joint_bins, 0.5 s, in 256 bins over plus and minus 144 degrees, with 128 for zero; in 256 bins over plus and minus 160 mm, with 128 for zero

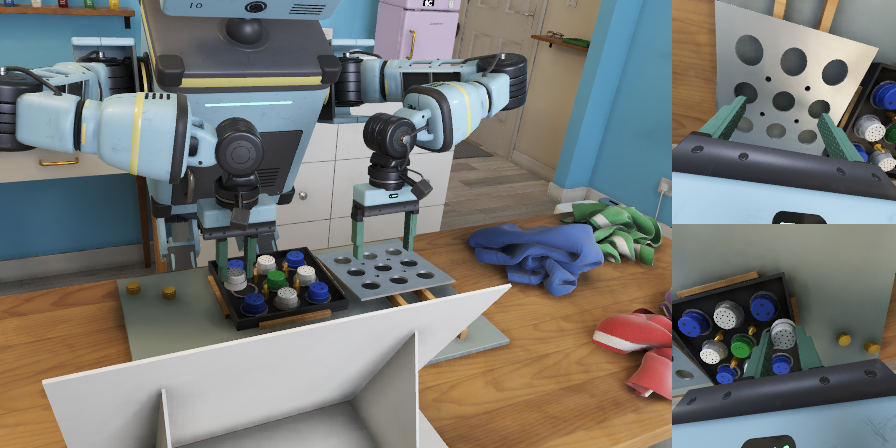R joints 131 30 -101 112 -84 83 -100, 452 -103 75, 0 -2 -100, 1 -100 2, 30. L joints 136 45 -109 127 86 -76 82, 432 179 63, 12 1 -99, 2 -100 -1, 94. Torso joints 349. Base. Camera 1213 -309 557, -80 40 -44, 41 91 8

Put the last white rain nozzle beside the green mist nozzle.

127 126 128 131 127 127 133 46 128 128 128 128 128 128 128 219 128 128 128 128
